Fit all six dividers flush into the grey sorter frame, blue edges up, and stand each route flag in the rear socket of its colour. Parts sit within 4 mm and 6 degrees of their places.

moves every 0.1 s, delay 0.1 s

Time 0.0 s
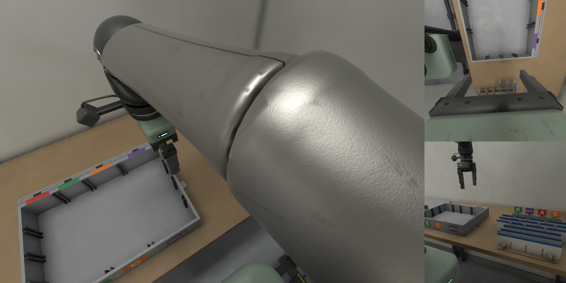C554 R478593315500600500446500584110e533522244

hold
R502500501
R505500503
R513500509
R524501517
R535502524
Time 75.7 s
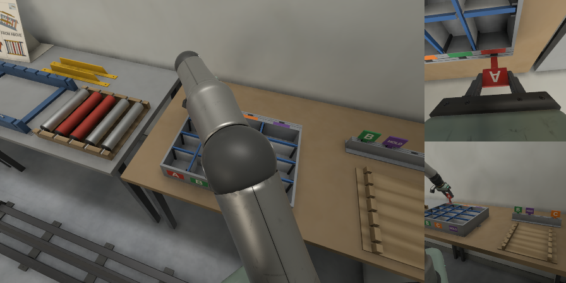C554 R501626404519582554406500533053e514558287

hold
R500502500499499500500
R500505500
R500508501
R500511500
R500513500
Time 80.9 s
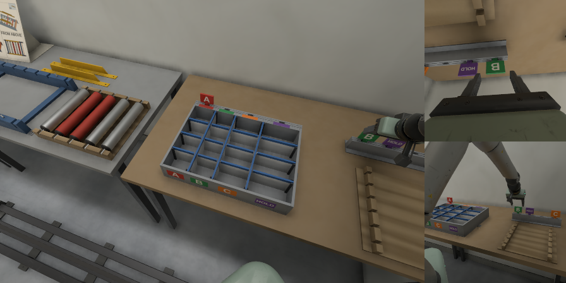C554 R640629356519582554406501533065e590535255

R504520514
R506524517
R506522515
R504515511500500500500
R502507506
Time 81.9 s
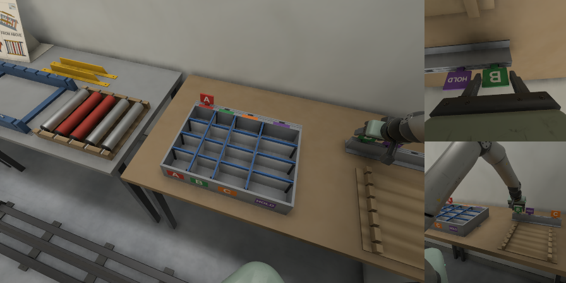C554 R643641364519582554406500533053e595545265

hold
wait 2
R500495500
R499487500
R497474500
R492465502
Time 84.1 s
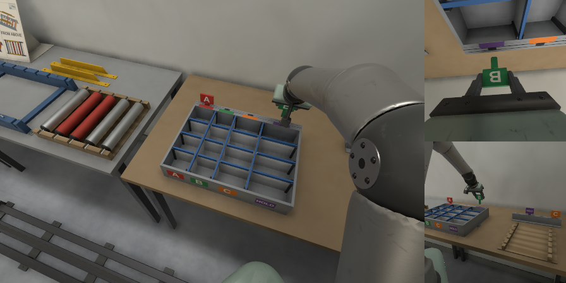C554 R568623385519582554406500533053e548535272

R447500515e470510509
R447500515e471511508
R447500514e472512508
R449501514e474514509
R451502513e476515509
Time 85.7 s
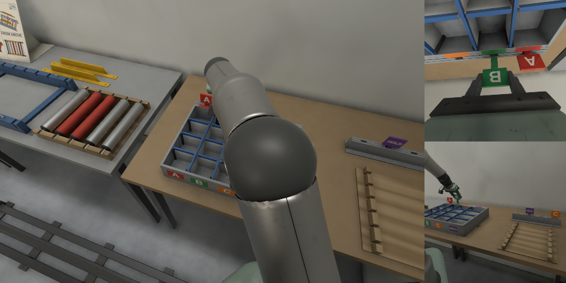C554 R521626398519582554406500533053e521548281

R500508500
R500511501
R500513500
R500513500
R500511500
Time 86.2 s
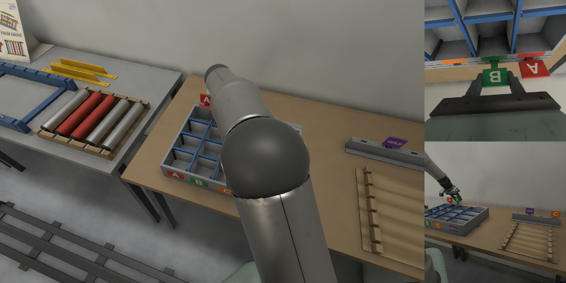C554 R521632398519582554406500533053e520550283

R500508500
R500504500
hold
hold
R500501500500499501512
R500500500
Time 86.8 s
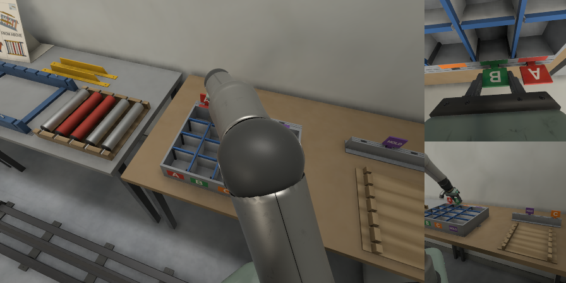C554 R521634398519582554405500533053e519551283

R500495500
R500487500
R501476500
R503470499
R511474496
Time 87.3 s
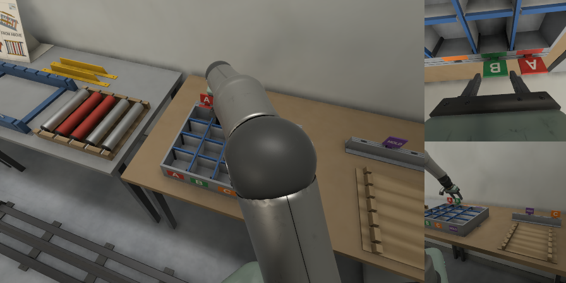C554 R521627398518582554405499532065e521548282

R521483493
R534492489
R544497484
R550500482
R551500482
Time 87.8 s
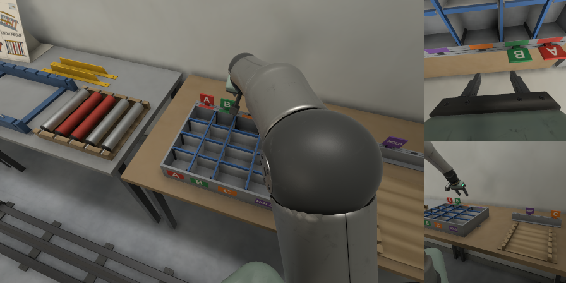C554 R538621392518582554405500532065e529540276

R552500482
R553500482
R552500482
R552500482
R552500481
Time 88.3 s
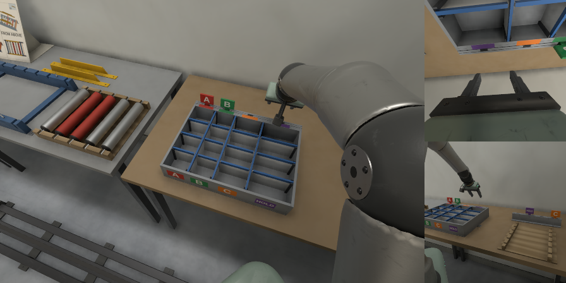C554 R567621382518582554405500532065e544533270

R552500482
R551500482
R552500482
R552501481
R552500482
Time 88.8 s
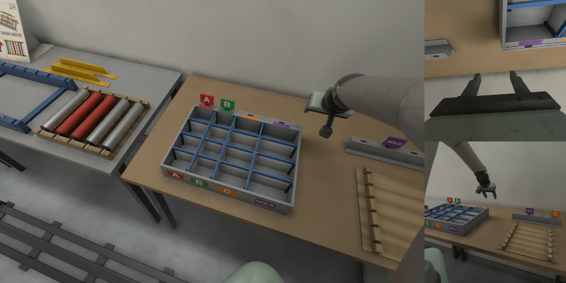C554 R596621371518582554405500532065e560530264

R552499482
R552500482
R552501482
R552501482
R552500482
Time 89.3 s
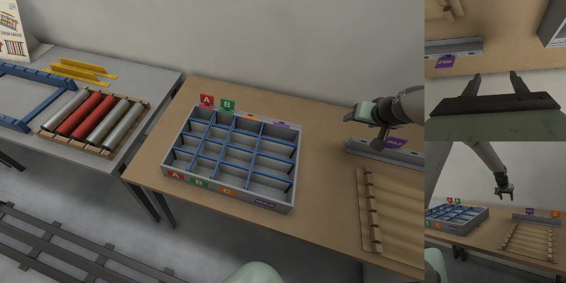C554 R625621361518582554405500532065e577531258

R552499482
R552500482
R552500481
R552500481
R552500482
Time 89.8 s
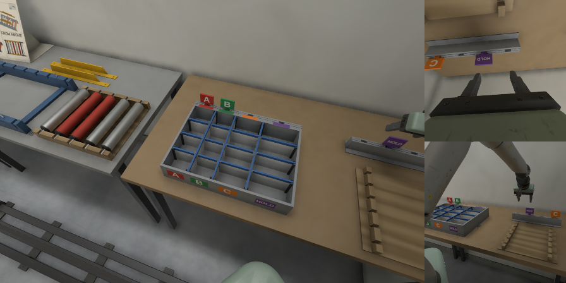C554 R654620351518582554405500532065e593536252

R552501482
R552502482e525518497
R551504483
R549508484
R543514484
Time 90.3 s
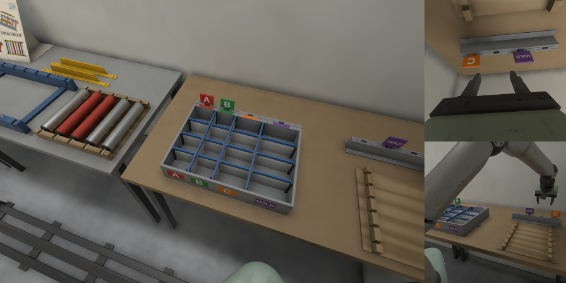C554 R682622341518582554405499532065e608545250

R534517487
R523514492
R514509496
R505504499
hold
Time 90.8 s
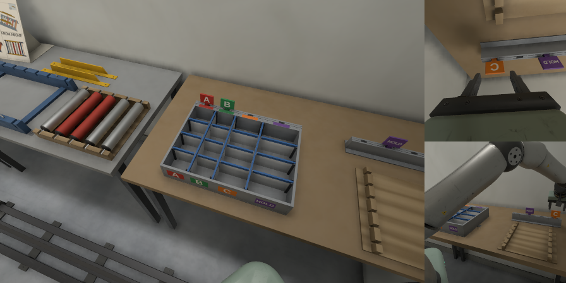C554 R696629336518582554405499532065e618556249

hold
R501505504
R503512508500501500500
R505521514
R506524517500501499500
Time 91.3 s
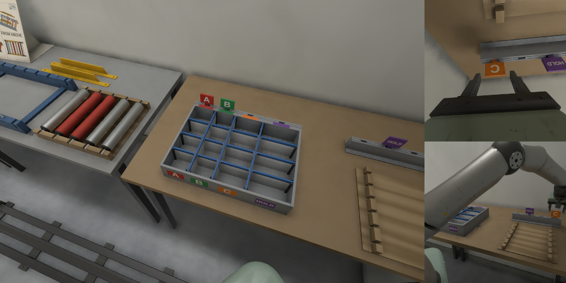C554 R697632339518582554405499532065e619558251

R505522515
R503515511
R502507505
R501503502
R500500500
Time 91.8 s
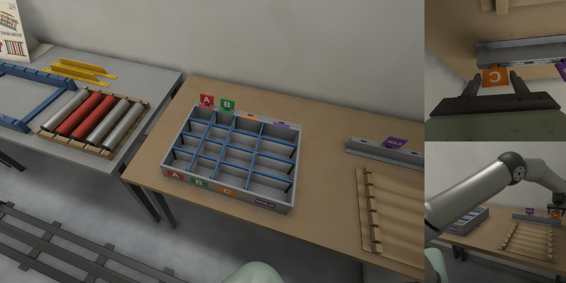C554 R699641344519582554406500533065e622567256

hold
hold
R500500500500500500479
hold
hold
hold
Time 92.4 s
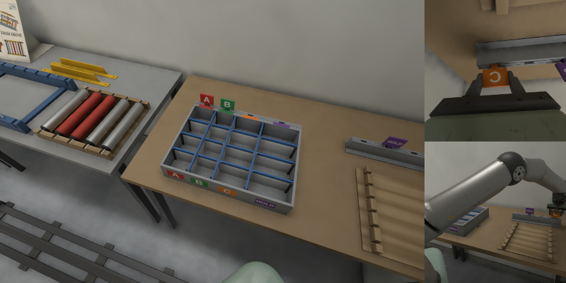C554 R699641344519582554406500533053e622567256

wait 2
R500495500
R500487500
R500472500
R498460501
R491454503
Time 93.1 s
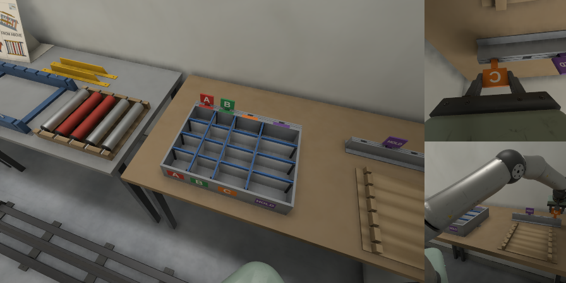C554 R699635345519582554406500533053e621565256

R483457505
R470469508
R459481512
R452491514
R449497515
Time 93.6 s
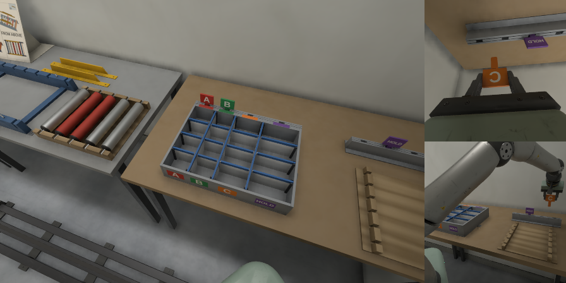C554 R686615348519582554406500533053e610551255

R449500515
R448500515
R448500515
R448500515
R448500515
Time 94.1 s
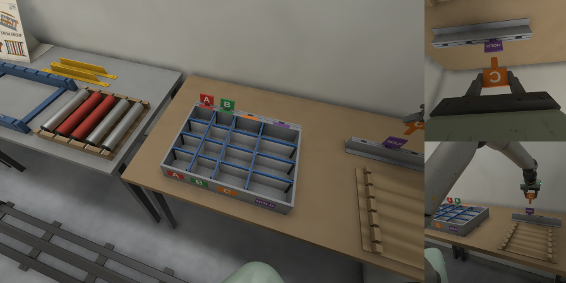C554 R658615357519582554406500533053e595539256

R448500515
R448500515
R449500515
R448500515
R448500515
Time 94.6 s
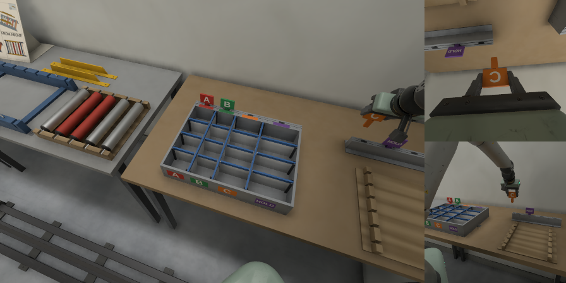C554 R629615365519582554406500533053e579532259

R448500515
R448500515
R449500515
R449500515
R448500515500499501500
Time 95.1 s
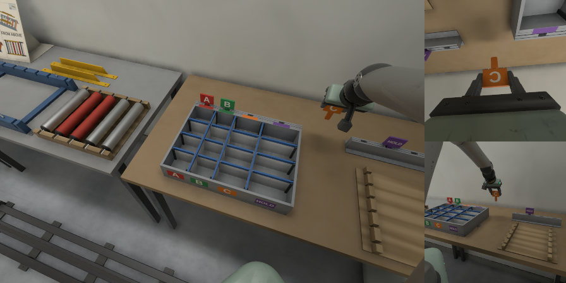C554 R600615373519582554406500533053e564530263

R448500515
R448500515500500500500
R448501515
R448504515
R449508515
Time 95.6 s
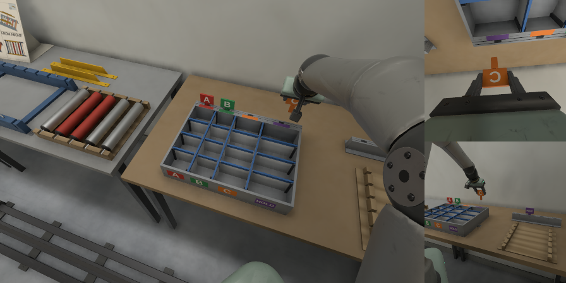C554 R571615382518582554405500533053e550531267

R451515514
R456520512
R466519510
R475516507
R486510504
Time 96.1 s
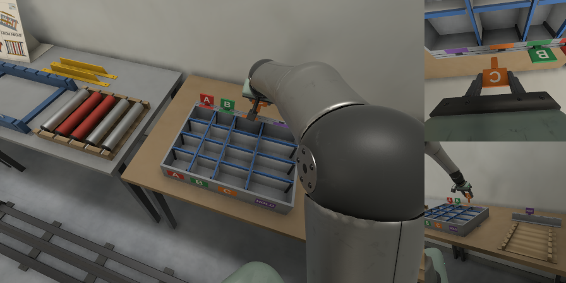C554 R546623389519582554406500533053e536537275

R494505502
hold
hold
hold
R500501500
R500502500
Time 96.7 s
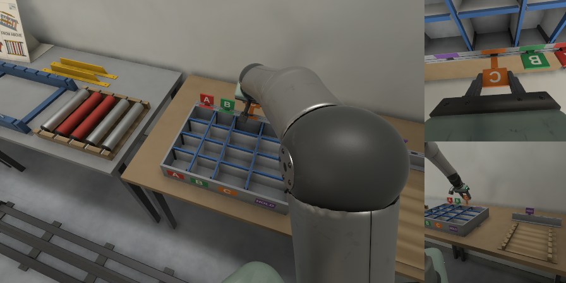C554 R543626390518582554405500533053e534539276

R500505500
R500508500
R500512500
R500513500
R500513500
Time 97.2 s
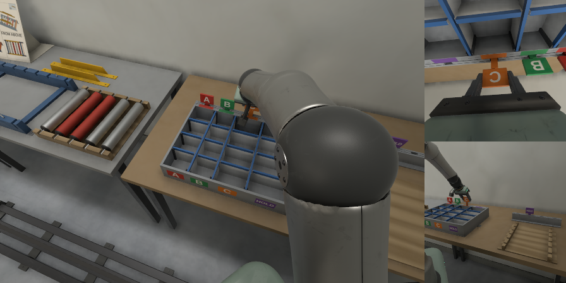C554 R543630390518582554405500533053e533540278

R500512500
R500508500
R500504500
hold
hold
R500501500500500500512
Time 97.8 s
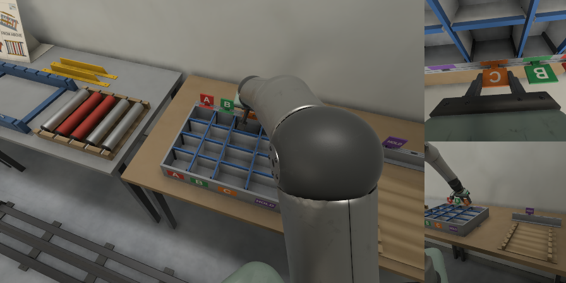C554 R543634390518582554405500533053e532542279

R500500500
R500495500
R500487500
R501477500
R503470499
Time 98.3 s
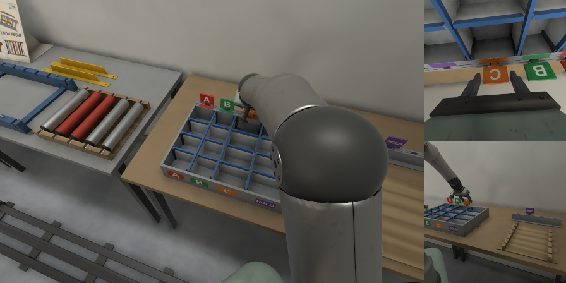C554 R543632390518582554405500533065e533541278

R511473496
R521483493
R533492488
R544497484
R550500483
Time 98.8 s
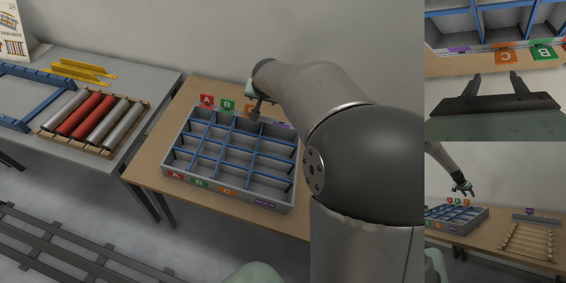C554 R552621387519582554405500533065e539535272

R551501482
R552500481
R552499482
R552500482
R552500482
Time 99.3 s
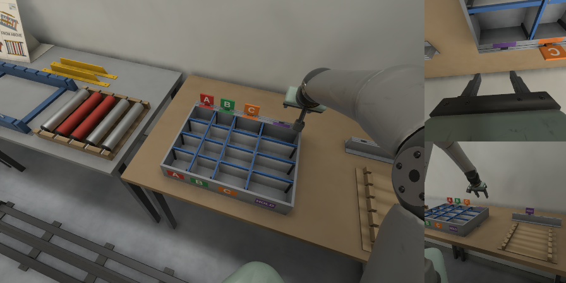C554 R580621377519582554405500533065e554531266

R552501481
R552500482
R552499482
R552500482
R552501482
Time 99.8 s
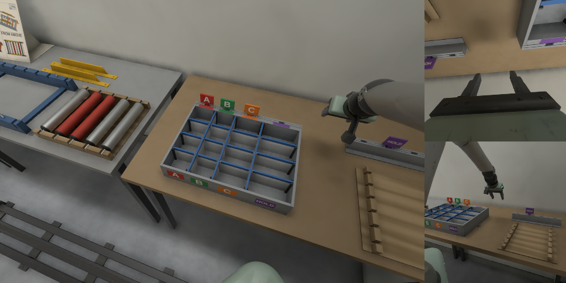C554 R609620367518582554405500533065e571530260

R552501481
R552501481
R552501482
R550506482
R548510483500500499500
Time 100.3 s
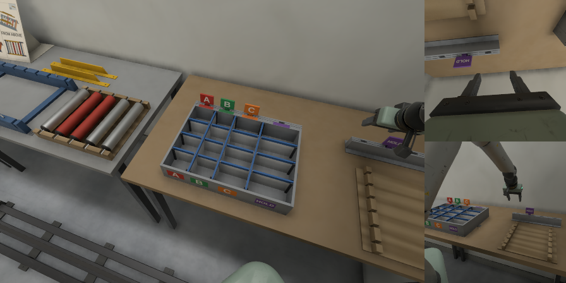C554 R638621356518582554405500533065e587533254

R541515486
R531517489
R519512493
R510507497
R504503499500500500500
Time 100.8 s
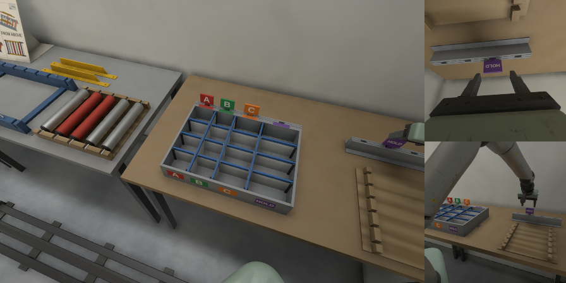C554 R657628349519582554405500532065e600540251

hold
hold
hold
R501506503
R503512508
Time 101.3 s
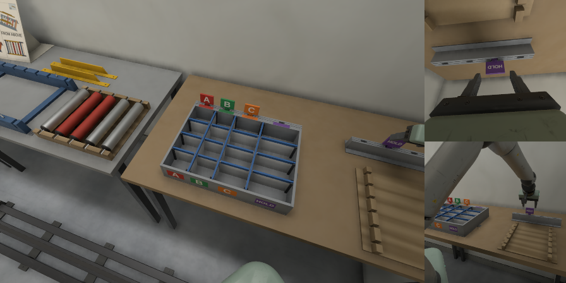C554 R659629349519582554405500532065e601540251

R505521514
R506525517
R505522516
R504514511
R502507505
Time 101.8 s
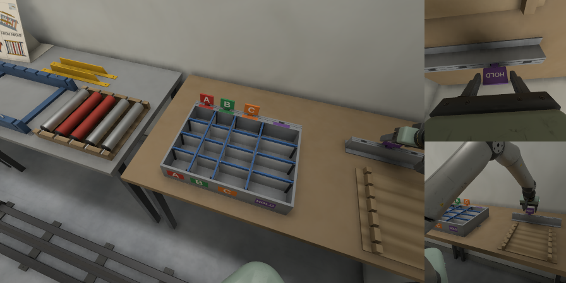C554 R661640357519582554405500532065e605548258

hold
R500500500
R500500500500500500479
hold
hold
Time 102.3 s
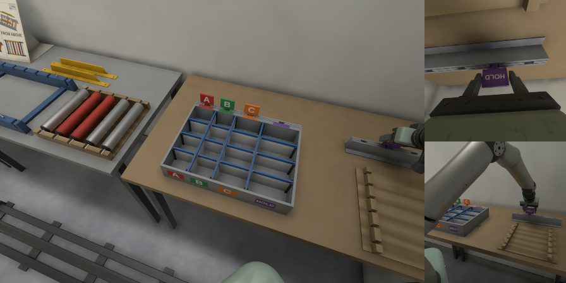C554 R661641358519582554405500532053e606550260

hold
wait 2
R500495500
R500487500
R497474501
R493465502e484485497
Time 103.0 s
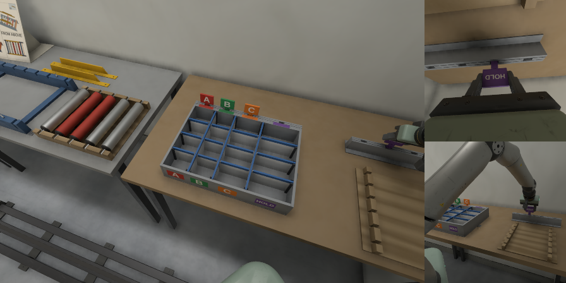C554 R661637357519582554405500532053e605549259

R481466505e478482499
R469475508e475482501
R458486511
R450495513
R447500514
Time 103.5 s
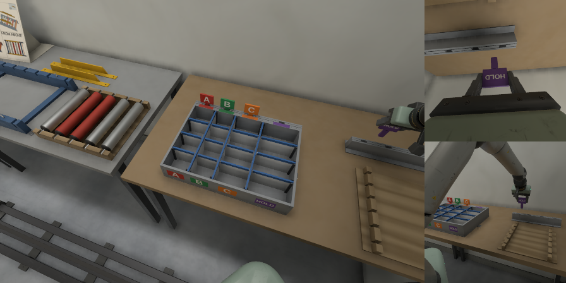C554 R645623362519582554405500532053e593539259

R447500514
R447500513
R447500513
R446500514
R446500513
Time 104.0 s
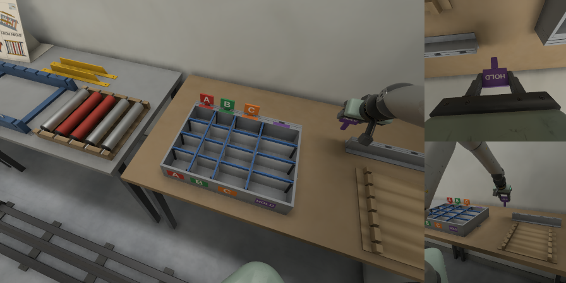C554 R616624369519582554405500532053e576534263

R447500513
R447500514
R447500514
R448500513
R454502512
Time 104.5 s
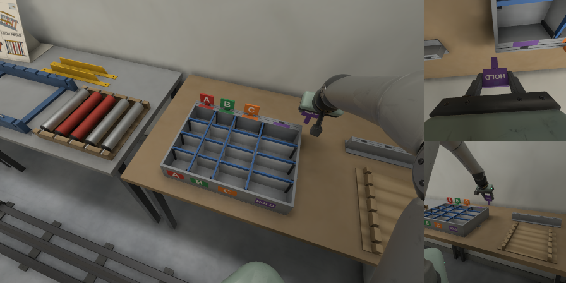C554 R586623377519582554405500532053e558532267

R462505510
R473506506500500501500
R484505504
R494503502
hold
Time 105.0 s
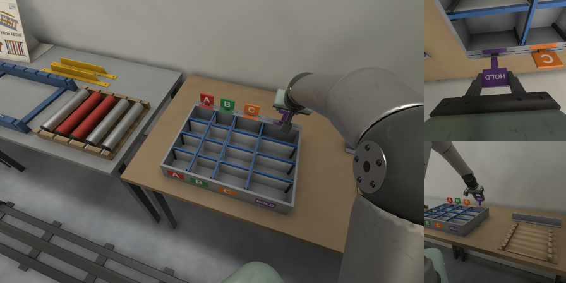C554 R571626381518582554405500532053e548534271

hold
R500500500
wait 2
R500501500
R499502500
R499506500500500499500
R500509500
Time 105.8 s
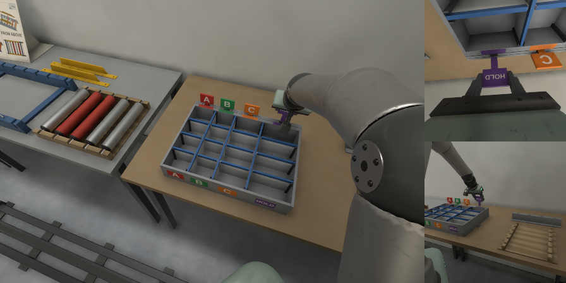C554 R570626381518582554405499532053e547534271

R500511500
R500512500
R500513500
R500512500
R500508500
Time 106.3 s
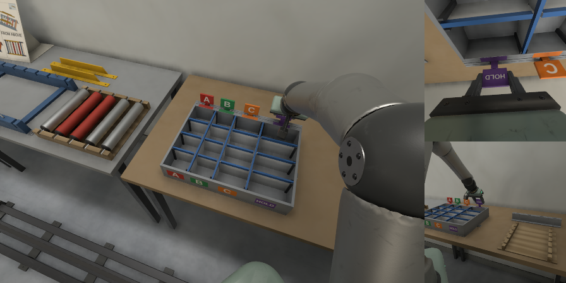C554 R570633381519582554405500532053e546536274

R500504500
hold
hold
R500501500500500500512
hold
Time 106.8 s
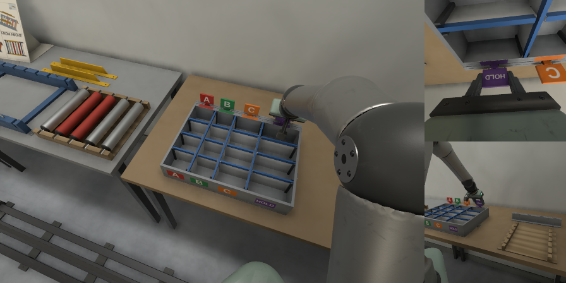C554 R570634381519582554405500532053e546536275

R500498500
R500492499
R499482497
R497473493
R494468483
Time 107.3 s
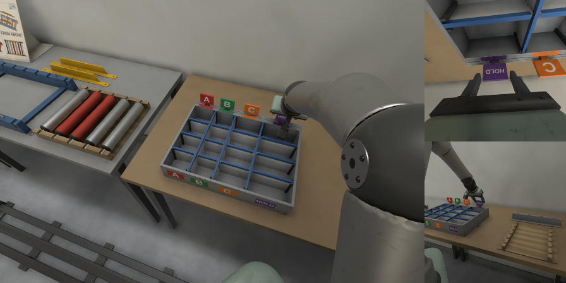C554 R570629380519582554405500532065e546535272

R491466474
R490469470
R490475471
R494485480
R497493489
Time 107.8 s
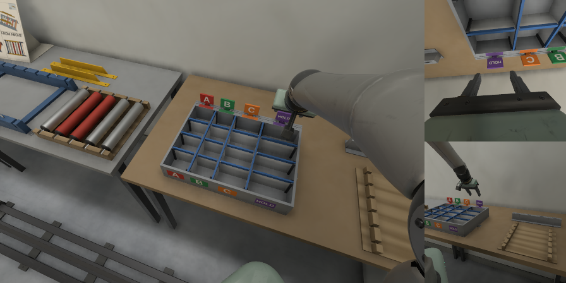C554 R565613366519582555405500532065e545525255

R498498497
hold
hold
hold
hold
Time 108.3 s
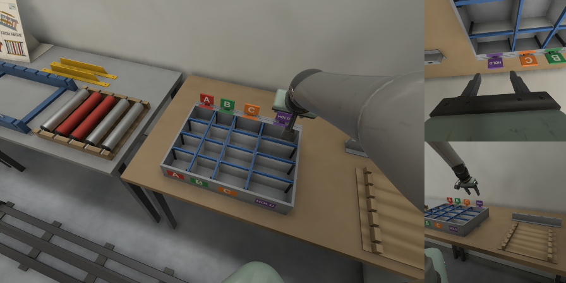C554 R565612364519582554405500532065e545523252

hold
hold
hold
hold
hold
